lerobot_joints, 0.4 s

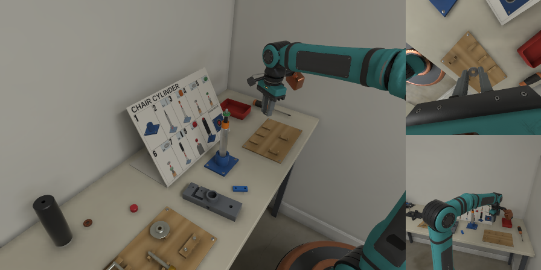R joints 9 -4 107 0 77 94, 604 -89 937, 0 -1 -100, 97 -23 0, 23. Base. Camera 94 648 1455, 62 -51 -60, -62 -79 3
{"j1.pos": 9.1, "j2.pos": -4.1, "j3.pos": 106.5, "j4.pos": -0.4, "j5.pos": 77.4, "j6.pos": 94.0, "grip.pos": 21, "forward.pos": 0.0, "left.pos": 0.0, "turn_left.pos": 0.0}

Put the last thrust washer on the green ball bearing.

{"j1.pos": -2.1, "j2.pos": -5.3, "j3.pos": 100.4, "j4.pos": 0.0, "j5.pos": 84.9, "j6.pos": 105.1, "grip.pos": 0, "forward.pos": -0.1, "left.pos": -0.1, "turn_left.pos": 0.0}
